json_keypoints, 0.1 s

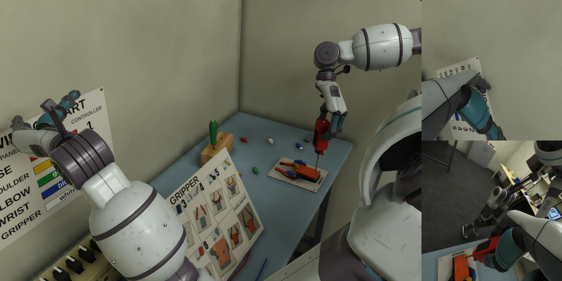R 336 -464 228, 18 7 -98, -70 71 -8, 35, tips 23 29 154, 29 85 154, 6 85 154. L 781 247 496, 64 -77 9, -72 -55 43, 119, tips 21 14 152, 30 -130 154, 6 -130 154. Base. Camera 83 677 868, 45 -72 -52, -85 -53 0
{"right": {"points": [314.3, -472.8, 345.7, 355.7, -484.0, 230.3, 316.7, -444.8, 225.8], "thumb": [22.6, 29.1, 153.6], "index": [29.1, 85.1, 154.4], "middle": [5.8, 84.9, 154.0]}, "left": {"points": [704.7, 338.8, 485.7, 731.2, 208.9, 526.1, 831.2, 285.1, 466.8], "thumb": [21.4, 13.5, 151.9], "index": [29.9, -129.6, 153.6], "middle": [5.8, -130.1, 154.5]}, "base": [0.0, 0.0, 0.000]}

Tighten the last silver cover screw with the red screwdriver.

{"right": {"points": [313.6, -479.7, 346.5, 348.6, -482.2, 230.0, 322.1, -452.4, 228.2], "thumb": [22.7, 64.2, 142.7], "index": [29.1, 63.7, 147.6], "middle": [6.2, 71.0, 148.6]}, "left": {"points": [704.5, 339.0, 485.5, 731.0, 209.1, 525.9, 830.9, 285.3, 466.5], "thumb": [21.3, 13.5, 151.9], "index": [29.9, -129.5, 153.6]}, "base": [-0.1, -0.1, 0.000]}
